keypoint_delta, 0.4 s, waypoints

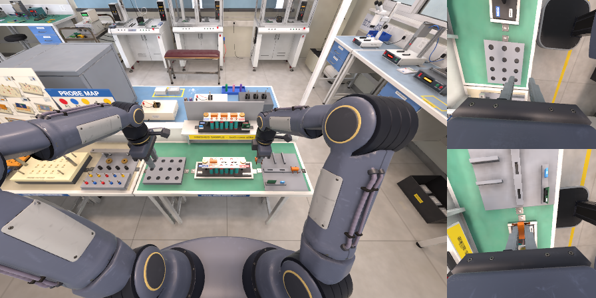R 161 589 437, 0 100 0, -1 0 -100, 12. L -272 510 368, 0 100 0, 0 0 -100, 30. Base. Head 0 50. Camera 697, 0 77 64, 100 0 0

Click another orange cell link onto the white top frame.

R395488501499499488500499511 L500501500
